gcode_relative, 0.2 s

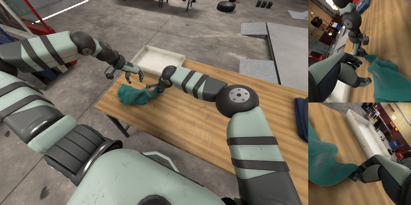R 524 179 835, -4 3 -100, 92 38 -3, 0, tips 12 31 105, 18 42 106, 2 43 107, -10 38 102. L 433 291 948, 0 0 -100, -65 76 0, 45, tips 13 -11 104, 18 -68 105, 4 -69 105, -11 -69 102. Base. Head 25 58. Camera 117 32 1368, 48 22 -85, 42 -91 0

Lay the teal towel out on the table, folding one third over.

T1 G91 G1 X0.5 Y-8.2 Z13.9 A0.0 B-1.1 C-2.3 S0.4
T2 G91 G1 X0.0 Y0.0 Z0.0 A0.0 B0.0 C0.0 S45.1
